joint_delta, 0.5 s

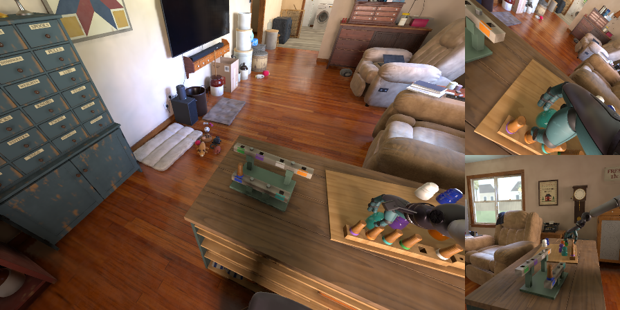R joints 84 45 74 112 -45 26 2, 504 -137 147, 0 9 -100, 99 13 1, 40, tips 15 20 124, 23 74 125, 7 74 125, -10 40 66, -21 39 60. Torso joints 625. Base. Camera 16 186 736, 66 30 -69, 41 -91 0

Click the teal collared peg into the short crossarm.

R559700583366481703168501t500500500i500500500m500500500r500500499l500500500 B500500500
